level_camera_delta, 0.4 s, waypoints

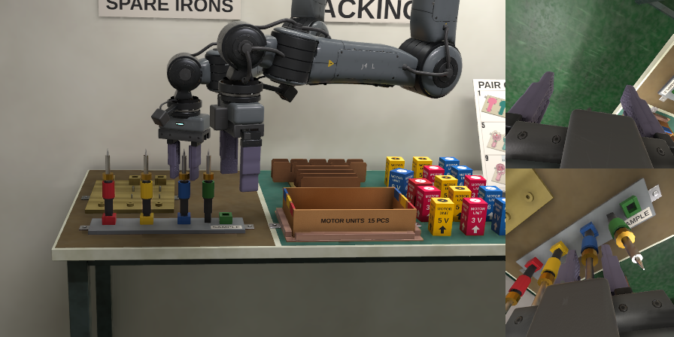R -129 409 1416, 0 100 0, 96 0 -28, 32. L -14 322 1113, 0 100 0, -33 0 94, 94. Base. Camera 528, 1 27 96, 100 -3 0

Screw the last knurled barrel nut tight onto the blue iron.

R500500500500402500500 L500500500
